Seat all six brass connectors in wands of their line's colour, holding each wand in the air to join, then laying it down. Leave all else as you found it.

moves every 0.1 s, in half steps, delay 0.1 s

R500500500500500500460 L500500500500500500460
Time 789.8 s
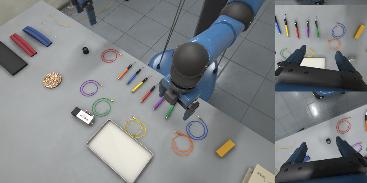C562 R442645423500600500564500423094e504611468 L527641313500600500564500423094e576607372

R504500498498506502460 L497502506498500502460
R509502493497514508460 L490506513497498504460
R520508485501530510500 L480516531496494502500
R534514479505548509460 L468526551498492500460
R545518472507562509460 L458536566500490500460
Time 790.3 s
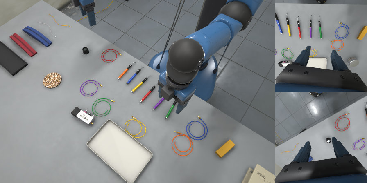C562 R447647420494600502545504411054e508613468 L523645320499600498567499426051e576609377

R552520467506574511460 L451542577502488500474
R556522465506580515473 L450548581504486499500
R558522464506582517500 L451556577504486499500
R558522462505582520500 L460558564502490500500
R558522462503580524500 L470554548500494500500
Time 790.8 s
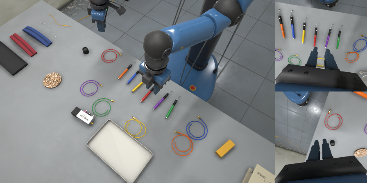C562 R460652412486598514479511403013e516615465 L511657339500600500575500434025e574612385

R554528467501574524500 L484538528500496500500
R546538470499566522500 L493518511
R535540477498550518500 L498504502
R524532485498532512500
R513518492497516506500
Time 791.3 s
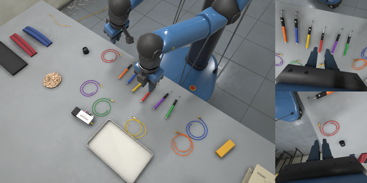C562 R473662403478594526426501433013e522614459 L508664344500600500576500436025e574613388

R504506498498506502500
hold
hold
hold
R502506500 L500506500
R500520502e500518502 L500520500e500518500
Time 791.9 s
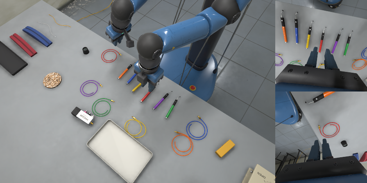C562 R473663403478594526424500435013e522614459 L508664344500600500576500435025e574613388

R500534502e500536502 L500534500e500536500
R500540500e500544500 L500540500e500544500
R500536498e500542500 L500536500e500542500
R500524500e500530500 L500524500e500530500
hold
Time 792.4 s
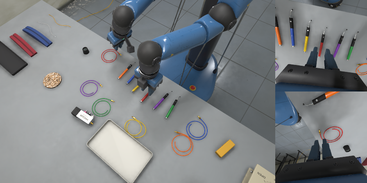C562 R473673403478594526424500435013e522624459 L508674344500600500576500435025e574623388

hold
hold
hold
hold
R502514500 L500514500
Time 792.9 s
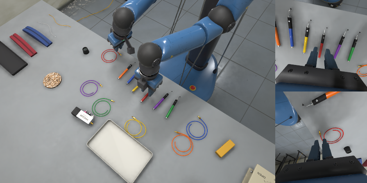C562 R474673403478594526424500435013e522624459 L508674344500600500576500435025e574623388

R504524501500502500500 L500524500
R504528503 L500528500
R502526502 L500526500
R502520502 L500520500
R500512500 L500510500
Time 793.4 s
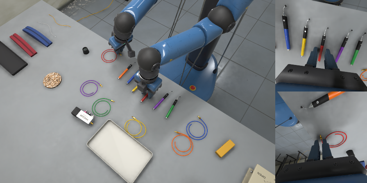C562 R474679403478594526423500436013e523624459 L507680344500600500576500435025e574623388

L500504500
hold
hold
R500500500500502500487 L500500502502500500475
hold
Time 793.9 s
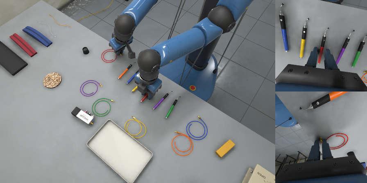C562 R474680403478594526423500436013e523624459 L508681344500600500576500435025e574623388

hold
hold
hold
hold
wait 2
R500488500498498502500 L500486500
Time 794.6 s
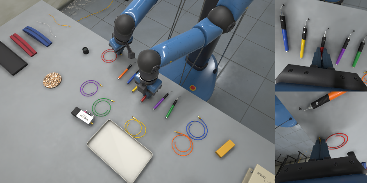C562 R474680403478594526423500436005e523624459 L508681344500600500576500435009e574623388

R500470500494498503500 L500468500500498500500
R500444498491498505500 L496442502501492504500
R498422496487500506500 L491420507504482512500
R497408494485504508500 L480408515511464521500
R495406493483512510500 L469406522518446530500
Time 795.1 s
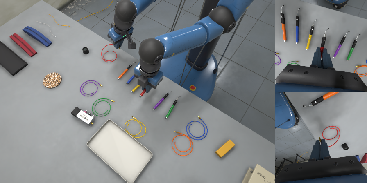C562 R474664402473595516423489437005e524626462 L505664346491600503585510448009e575623388

R492422487476530515500 L461418527527434537500
R487442479466548521500 L457434530535428540500
R483466474458562522500 L455458528541428539500
R480484470452570520500 L455476530547430538500
R482496472454570516500 L455488530555434537500
